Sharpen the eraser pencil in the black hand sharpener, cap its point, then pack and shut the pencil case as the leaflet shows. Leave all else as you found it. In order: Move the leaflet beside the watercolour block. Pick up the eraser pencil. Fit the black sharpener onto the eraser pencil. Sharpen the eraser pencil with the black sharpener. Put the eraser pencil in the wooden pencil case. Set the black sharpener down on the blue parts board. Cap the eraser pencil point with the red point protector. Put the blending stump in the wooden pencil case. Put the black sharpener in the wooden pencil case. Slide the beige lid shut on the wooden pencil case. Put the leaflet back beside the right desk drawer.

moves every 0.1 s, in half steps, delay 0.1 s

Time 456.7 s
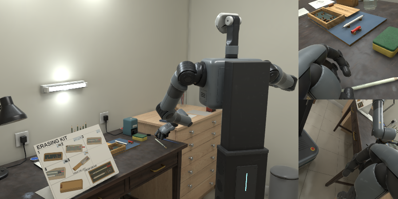C511 R670616759500600500413500450016t517523624i526569625m506544575r487540567e708557690 L522663747485591540587493549009t517471608i526436609m506456575r487460567e524593660

hold
hold
L491512509e513502505
L484526519e529502513
L486536518500498500500e534500518
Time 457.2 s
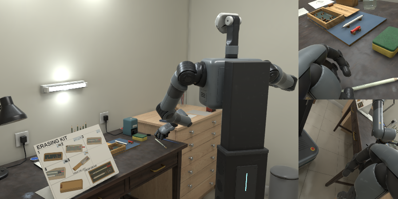C511 R670616759500600500413500450016t517523624i526569625m506544575r487540567e708557690 L521664748485591540587493549009t517471608i526436609m506456575r487460567e525594660

L492536512
L496520507
L499506502
hold
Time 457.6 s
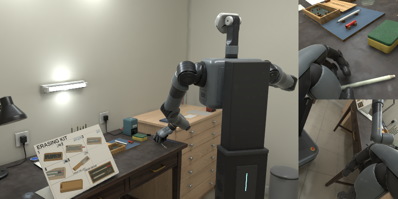C511 R670616759500600500413500450016t517523624i526569625m506544575r487540567e708557690 L519671751485591539586493550009t517471608i526436609m506456575r487460567e531593664

hold
hold
L500504500
L500508500
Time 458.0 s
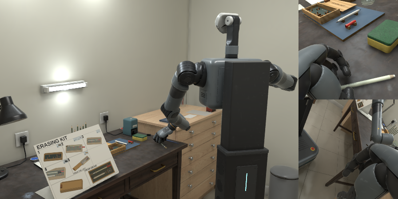C511 R670616759500600500413500450016t517523624i526569625m506544575r487540567e708557690 L519671751485591540587493550009t517471608i526436609m506456575r487460567e531593664

L500510500
L500510500
L502510501
L500510500
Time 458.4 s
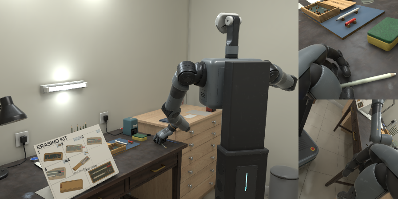C511 R670616759500600500413500450016t517523624i526569625m506544575r487540567e708557690 L519673751485591540587493550009t517471608i526436609m506456575r487460567e532593664

L500510500
L498498499 B500500500
hold
L497500501
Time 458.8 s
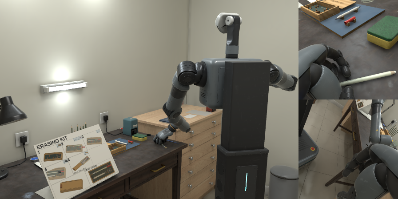C511 R671616759500600500413500450016t517523624i526569625m506544575r487540567e708557690 L520674751485591539587493550009t517471607i526436609m506456575r487460567e533593665

hold
hold
hold
Lt500496500i499504500
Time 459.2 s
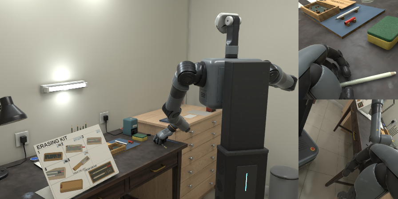C511 R670616759500600500413500450016t517523624i526569625m506544575r487540567e708557690 L519674751485591539586493550009t517471607i526436609m506456575r487460567e533593664

L498500499t500495500i499505500
Li499505500
Li499505500
Lt500498500i499505500
